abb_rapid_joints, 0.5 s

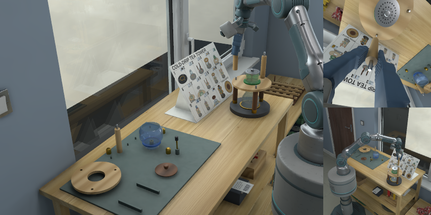R joints 42 41 66 8 69 -59, 565 -435 299, 14 4 -99, -26 96 0, 22. Torso joints 205. Base. Camera -190 1222 946, 52 -72 -46, -82 -57 -4
MoveAbsJ [41.7,40.5,65.7,7.6,69.1,-59.4], vmax, fine, tool0;
g_MoveTo 22.4;
Set_torso [205.0];
Set_base [0.0,0.0,0.0];

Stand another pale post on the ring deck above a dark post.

MoveAbsJ [41.5,40.9,66.5,7.2,68.0,-59.2], vmax, fine, tool0;
g_MoveTo 0.2;
